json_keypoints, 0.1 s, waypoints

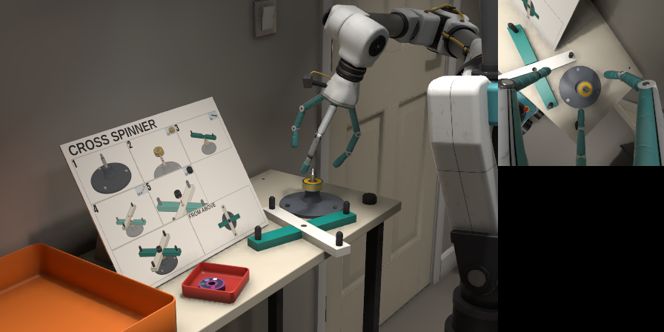R 449 -116 927, 36 9 -93, 31 -95 3, 114, tips 0 -73 199, 51 29 200, -50 29 199. Base. Camera -398 1278 1476, 56 -76 -33, -81 -59 -1
{"arm": {"points": [405.9, -126.1, 1038.4, 428.1, -52.3, 924.7, 469.7, -179.4, 929.0], "thumb": [0.0, -73.4, 199.3], "index": [50.6, 29.4, 199.7], "middle": [-50.1, 29.0, 199.2]}, "base": [0.0, 0.0, 0.000]}

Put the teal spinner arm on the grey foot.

{"arm": {"points": [387.6, -35.1, 1043.5, 389.3, 32.9, 924.8, 435.8, -89.7, 927.8], "thumb": [0.0, -68.1, 199.2], "index": [49.7, 28.9, 199.5], "middle": [-50.5, 29.1, 199.2]}, "base": [0.0, 0.1, 0.000]}
